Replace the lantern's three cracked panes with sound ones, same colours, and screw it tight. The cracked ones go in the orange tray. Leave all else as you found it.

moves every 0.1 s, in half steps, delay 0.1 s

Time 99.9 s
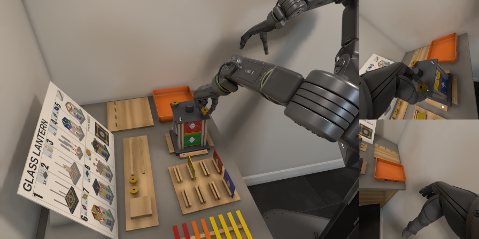C539 R568610492500600500415500553081t513490603i518589604m503590605r489590602l476588586e658563509 L518628421500600500586500448011t513477604i513444606m506462553r492465548l482466543e557564338

L486430482
L472448465e510496472
L456478449
L440522433
L428552422
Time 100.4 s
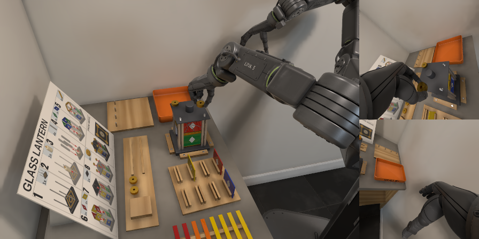C539 R568610492500600499415500553081t513490603i518589604m503590605r489590602l476588586e658563509 L512619415500600500586500448011t513477604i513444606m506462553r492465548l482466543e559562333

L423572414e480552452
L421578412e481554456
L423578412e480560458
L423580414e477574457
L423580412e479578461
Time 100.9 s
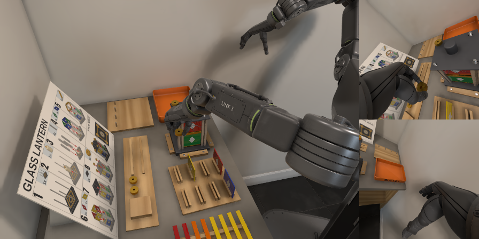C539 R568610492500600500415500553081t513490603i518589604m503590605r489590602l476588586e659564509 L495634397500600500586500448011t513477604i513444606m506462553r492465548l482466543e555573323

L421580412
L423580412
L426578417
L439580429
L453580446
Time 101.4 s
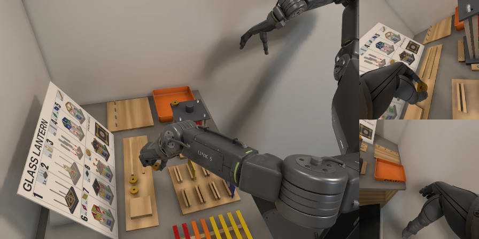C539 R568610491500600500415500553081t513490603i518589604m503590605r489590602l476588586e659564509 L478651379500600500586500448011t513477604i513444606m506462553r492465548l482466543e551589316

L473568469e487536511
L487552487e489526512
L497528497
L502512499
hold
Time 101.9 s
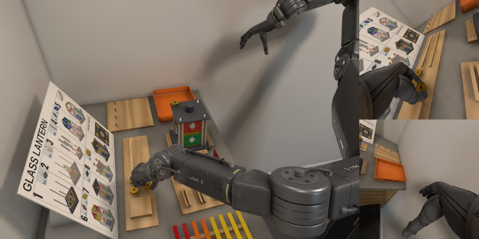C539 R568610491500600500415500553081t513490603i518589604m503590605r489590602l476588586e659564509 L473664373500600500586500448011t513477604i513444606m506462553r492465548l482466543e549597317

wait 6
L503498501
hold
hold
hold
L503506497
L503514497
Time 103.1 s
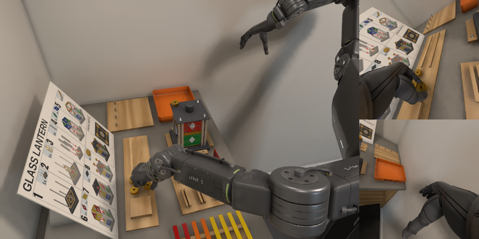C539 R568610491500600500415500553081t513490603i518589604m503590605r489590602l476588586e659564509 L473664374500600500586500448011t513477604i513444606m506462553r492465548l482466543e549598317

L503518497
L503516497
L503510497
Lt501490497i501511497r500499500l500499500
L502500499t500497499i500504499
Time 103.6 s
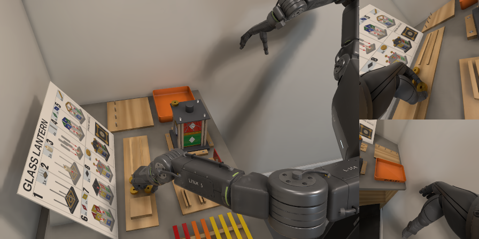C539 R568610491500600500415500553081t513490603i518589604m503590605r489590602l476588586e659564509 L473667373500600500586500448011t513477604i513444606m506462553r492465548l482466543e549599317

Lt500501500i500499500r500501500l500501500
Lt500501500i500498500r500501500l500501500
Lt500501500i500498500
Lt500502500i500498500
Lt500506500i500495500m500500501r500500501l500500501
Lm500501505l501501502
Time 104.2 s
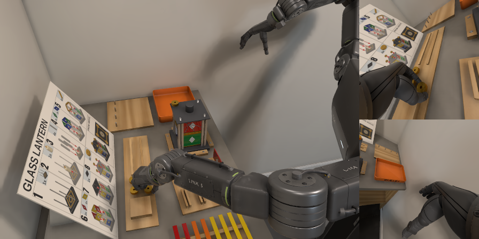C539 R568610491500600500415500553081t513490603i518589604m503590605r489590602l476588586e659564509 L473667373500600500586500448015t513479604i512441606m506462553r492466548l481466543e549599317

Lr500500504l501501504
Lm500500505
Lm500500505
Lr500500502l500500501
Lm499501503l500500501
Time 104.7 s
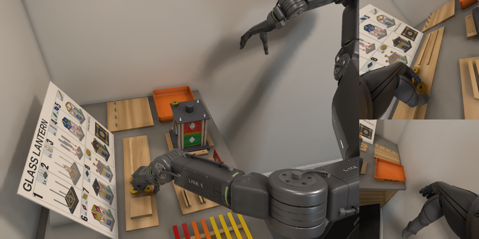C539 R568610491500600500415500553081t513490603i518589604m503590605r489590602l476588586e659564509 L473667373500600500586500448022t513484604i512437606m506463559r492466552l482467547e549599317

Lr500500502l500500501
Ll500500501
Lm500500501r500500502l500500501
Ll500500502
hold
L502496499r500500501
L502484499
L503464501500502500500t500499500i500501500
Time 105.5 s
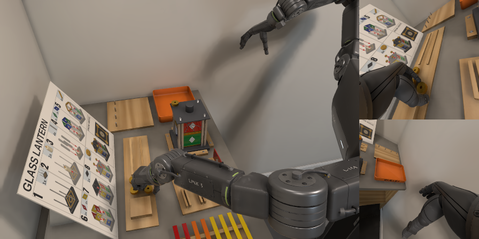C539 R568610491500600500415500553081t513490603i518589604m503590605r489590602l476588586e659564509 L473667373500600500586500448022t513485604i512436606m505464562r492466555l482467550e549599317

L504432507500508500500
L507404516500516500500e506464500
L515390539500522500500
L522392562500524500500
L530408587500526500500
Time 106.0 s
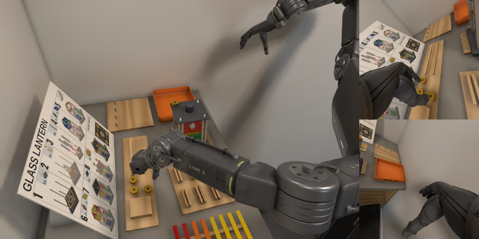C539 R568610491500600500415500553081t513490603i518589604m503590605r489590602l476588586e659563509 L475651377500600500581500441021t513484604i512437606m505464562r492466555l482467550e550594316

L535422602500524500500
L539434612500524500500e486472561
L540438615500524500500e487472569
L540442615500524500500e488476573
L540442615500524500500e489482577
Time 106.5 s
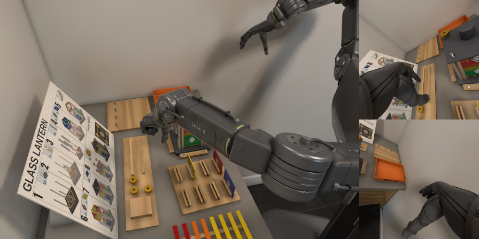C539 R568610492500600500415500553081t513490603i518589604m503590605r489590602l476588586e658563509 L482635400500600500569500427021t513484604i512437606m505464562r492466555l482467550e548587326

L540442615502522499500e493480582
L539444613502522499500
L538446610502522499500
L537456601500522500500
L531482582500522500500
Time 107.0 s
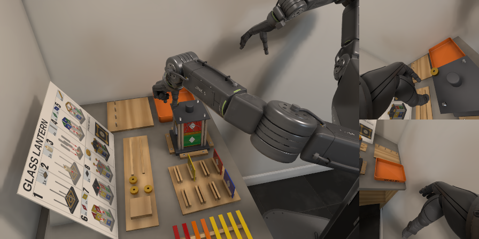C539 R568610492500600500415500553081t513490603i518589604m503590605r489590602l476588586e659563509 L489623425500600500555500417021t513484604i512437606m505464562r492466555l482467550e547583344

L524510560500520500500
L514530535503516501500
L507538516503512501500
L503528503
L501514497500504500500
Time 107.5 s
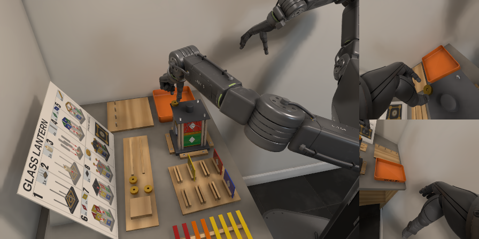C539 R568610492500600500415500553081t513490603i518589604m503590605r489590602l476588586e659563509 L493626436500600500544500410021t513484604i512437606m505464562r492466555l482467550e546586354

hold
hold
hold
L503500497
hold
hold
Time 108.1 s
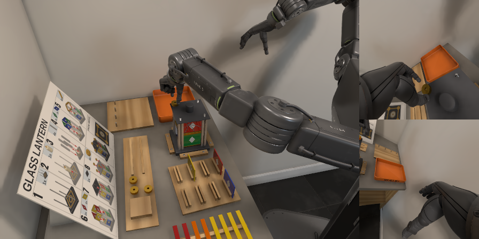C539 R568610492500600500415500553081t513490603i518589604m503590605r489590602l476588586e659564509 L493627436500600500543500410021t513484604i512437606m505464562r492466555l482467550e545587354

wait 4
L501498496
hold
hold
hold
L501508497
L501518497e499504503
L501526497
L501526497
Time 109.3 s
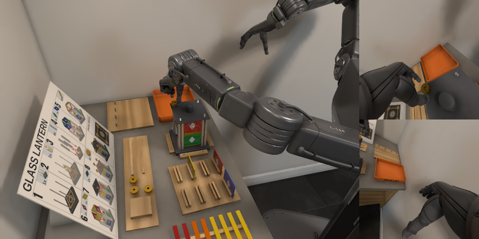C539 R568610492500600500415500553081t513490603i518589604m503590605r489590602l476588586e659563509 L493629435500600500543500410021t513484604i512437606m505464562r492466555l482467550e545588354

L504518499
hold
hold
L501500497
Lt500498500i500504500
Lt500496500i500506500
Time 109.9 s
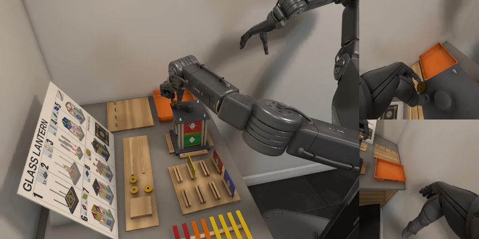C539 R568610492500600500415500553081t513490603i518589604m503590605r489590602l476588586e659563509 L493632436500600500543500410021t513484604i512437606m505464562r492466555l482467550e545589353

Lt500496500i500506499
Lt500496500i500507499
Lt500496500i500502500
Li500501500
Lt499496500i501500500
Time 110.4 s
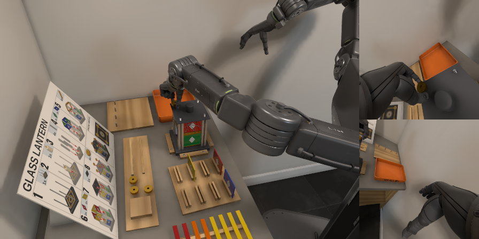C539 R568610492500600500415500553081t513490603i518589604m503590605r489590602l476588586e659563509 L493632436500600500543500410013t513479604i512442605m505464562r492466555l482467550e545589354

Lt499496500
Lt500499500i500503500
Lt501490497i501514496m500500499r500500499l501500499
Lt502479492i503524491m500500497r500500497l501500498
Lt503472488i505530487
L503498495500496500500i505528488m500500497l501500498
L503496495500484500500m500500497r500500498l501500498
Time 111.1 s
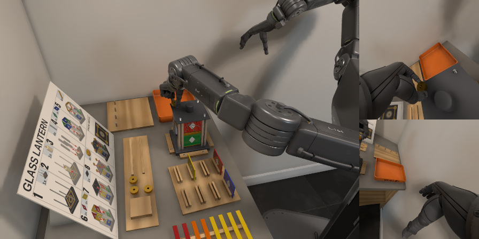C539 R568610492500600500415500553081t513490603i518589604m503590605r489590602l476588586e659563509 L493632436500600500543500410009t513476604i512444605m505464560r492466553l482467549e545589353

L503498497500468500500i505528488r500500498
L503498497500458500500m500500497r500500498l500500498
L503496497501452502500
L501496497501452502500m500500497r500500498l500500498e516460516
L501498497501452502500
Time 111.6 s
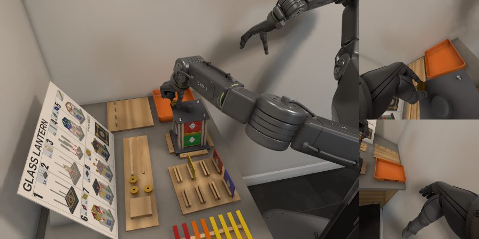C539 R568610492500600500415500553081t513490603i518589604m503590605r489590602l476588586e659563509 L493632436500600500562500421009t512475604i512444605m505464556r492466551l483467546e546584353

L501498497500452500500
L501498496500454500500m500499498r499499498l500499499e509484522
L501498496500466500500
Lt503479492i504522492m500499499r500500499
Lt501493498i501508498m500501501r500500501l500501500
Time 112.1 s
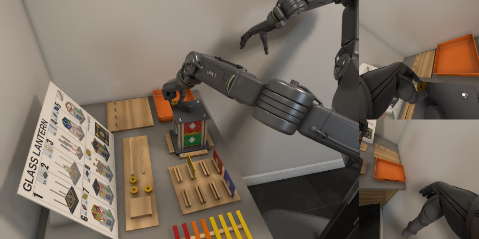C539 R568610492500600499415500553081t513490603i518589604m503590605r489590602l476588586e659563509 L493632436500600500584500446009t513475604i512444605m505463553r492466548l482466544e549578357

Lt499500500i500499500
Lt499501500i499499500r500500501
Lt500501500i500498500
Lt500502500i500498500
L501498497i500498500
hold
Lt500503500i500501500m500500503r500500502l501500501
Lt500502500i500501500m500500505r500500504l500499503
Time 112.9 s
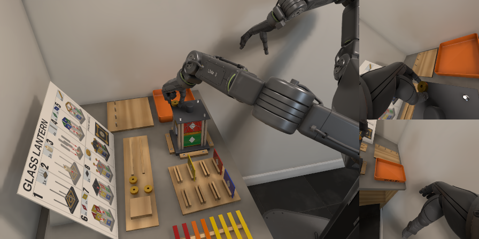C539 R568610492500600500415500553081t513490603i518589604m503590605r489590602l476588586e658563509 L493632435500600500586500449015t513479604i512440605m505464554r492466549l482467544e549578357

L501498496t500501500m500500505l500500503
L491498480m500500505r500500504
L479498467r500500502l501501502
L463498476r500500502l500500501
L454498496m500499502l500500501
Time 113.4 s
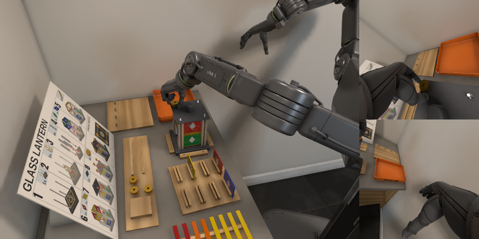C539 R568610492500600499415500553081t513490603i518589604m503590605r489590602l476588586e659563509 L491632433500600500586500449016t513481604i512441605m505464561r492466554l482468548e549578356

L465500507l500500501
hold
L496498501l500500501
hold
hold
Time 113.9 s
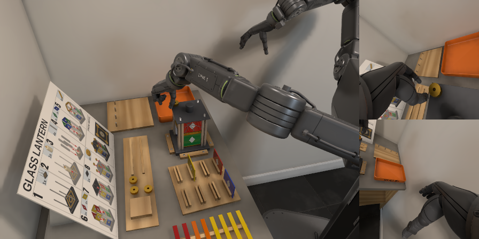C539 R568610492500600499415500553081t513490603i518589604m503590605r489590602l476588586e659564509 L485632433500600500586500448016t513480604i512441605m505463562r492466555l482468549e548582359

hold
hold
L504498499
L509498501
L529498512
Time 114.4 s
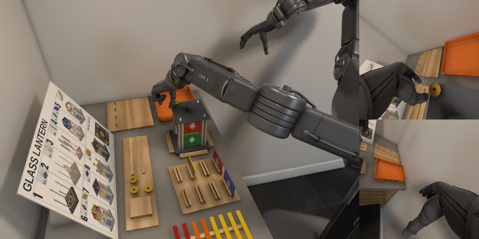C539 R568610492500600500415500553081t513490603i518589604m503590605r489590602l476588586e659563509 L485632433500600500586500449016t513480604i512441605m505463562r492466555l482468549e548582359

L546498525
L545498546
L536498558
L551496534t509497500e513480515
L569500492t511490500e508466466
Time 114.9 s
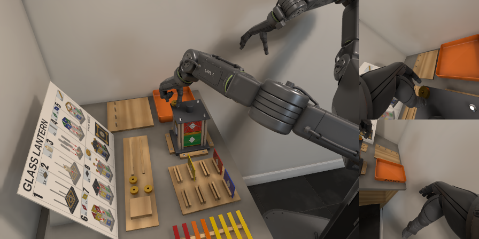C539 R568610491500600500415500553081t513490603i518589604m503590605r489590602l476588586e658564509 L491632439500600500586500448024t505489604i512441605m505463562r492466555l482468549e549581362

L539500460t504494500e498480442
L495498445502500499500t500499500
L473496435
L472500433t498501500
L452502461i499505499
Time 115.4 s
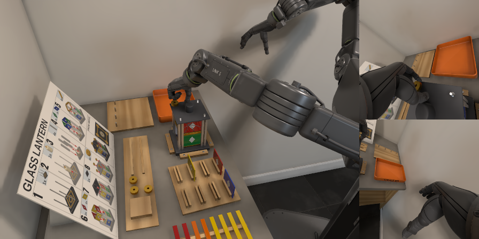C539 R568610492500600499415500553081t513490603i518589604m503590605r489590602l476588586e659563509 L496632436500600501585501448018t514480604i514436606m505463562r492466555l482468549e549578354

L436500504i499511499
L466498536
L510500551i500501500e506504551
L532500559
L530496560
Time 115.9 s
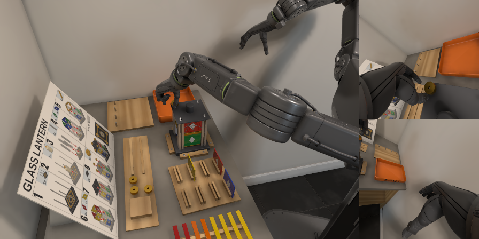C539 R568610491500600500415500553081t513490603i518589604m503590605r489590602l476588586e658563509 L488632435500600500586500449016t510481604i512442605m505463562r492466555l482468549e548582358

L550496530t509495500
L566498491t510490500
L541500457t504495499
L497498446t500499500e496490457
L475498437e495500459
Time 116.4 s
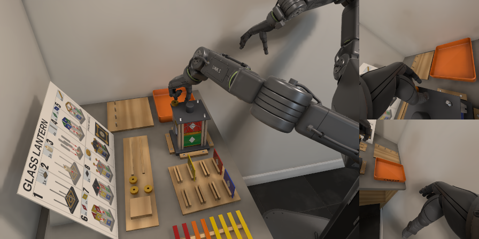C539 R568610492500600499415500553081t513490603i518589604m503590605r489590602l476588586e659563509 L498632439499600500586500448015t515480604i513441605m505463562r492466555l482468549e549578357

L473500435t498501500i499500500e496500457
L449500460i498504499e491518492
L433500501i499510499e490538545
L462496533i499506499
L510500549i500501500
